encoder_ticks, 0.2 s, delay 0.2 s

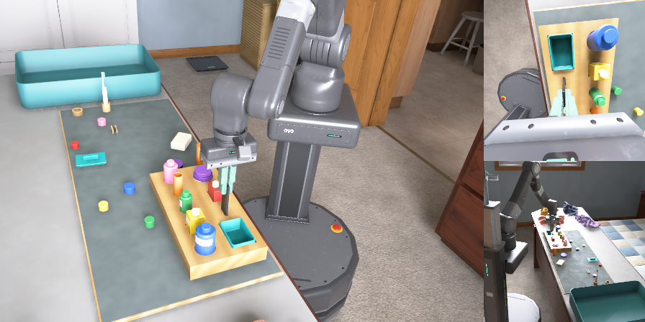R joints 19 48 93 0 39 -47, 487 -216 827, 0 0 -100, 48 -88 0, 4. Torso joints 457. Base. Camera 1246 -162 1400, -83 -3 -55, -8 99 8
2262,2593,3110,2042,2490,1512,4,457,0,0,2048

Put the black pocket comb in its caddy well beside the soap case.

2263,2594,3109,2043,2489,1511,20,456,0,0,2048
